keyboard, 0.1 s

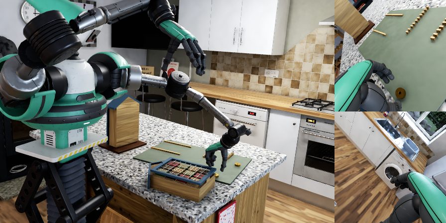R 48 82 899, 0 100 0, 89 0 -46, 96, tips 15 -12 123, 21 106 124, 4 106 125, -13 107 122, -28 104 102. L 246 546 1297, 1 100 0, 64 0 -77, 47, tips 15 -16 124, 24 -78 125, 7 -78 126, -10 -40 66, -21 -40 59. Base. Camera 608, 1 23 97, 100 -5 0

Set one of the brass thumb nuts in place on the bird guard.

L> a1 f8 w1 x8 thumb 0 -2 0 index 0 3 0 middle 0 2 0
